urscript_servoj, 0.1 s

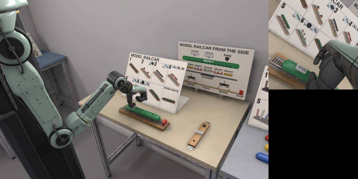R joints -76 -1 122 9 -83 -12, 147 467 84, 0 4 -100, 1 100 4, 14, tips 22 33 129, 23 80 130, 8 52 89, -14 49 79. Torso joints 706. Base. Camera 807 -178 723, -62 60 -51, 74 67 -12
servoj([-1.3196, -0.0103, 2.1251, 0.1562, -1.4418, -0.2100])
rq_move(224)
set_thumb([0.022, 0.033, 0.129])
set_index([0.023, 0.080, 0.130])
set_middle([0.008, 0.052, 0.089])
set_ring([-0.014, 0.049, 0.079])
set_torso([0.706])
set_base([0.000, 0.000, 0.0000])

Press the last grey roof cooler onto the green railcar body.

servoj([-1.1887, 0.0499, 2.0792, 0.2419, -1.4787, -0.3248])
rq_move(223)
set_middle([0.008, 0.052, 0.090])
set_ring([-0.014, 0.049, 0.080])
set_base([0.000, 0.000, 0.0004])
